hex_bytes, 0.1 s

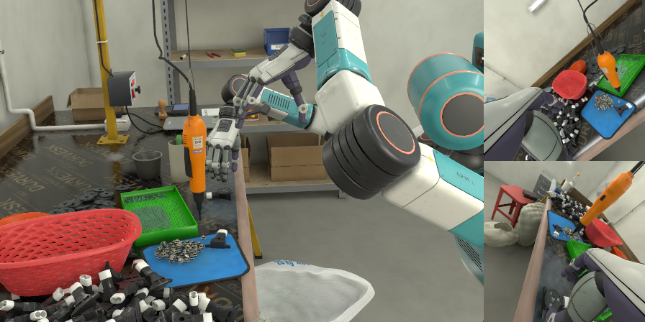R -52 514 1384, 0 100 -1, -38 -2 -92, 57, tips 15 11 122, 21 82 123, 4 84 123, -12 84 120, -28 86 105. L 43 265 983, 0 100 0, 100 0 4, 93, tips 15 10 122, 21 -103 119, 4 -105 123, -13 -106 119, -28 -101 98. Camera 587, -1 33 94, 100 3 0

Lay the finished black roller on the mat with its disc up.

7E080E8157FE80573D6927FA77B812800852801800825806800800800800800800800800800800800800000800800800800800800800800800800800800800800800
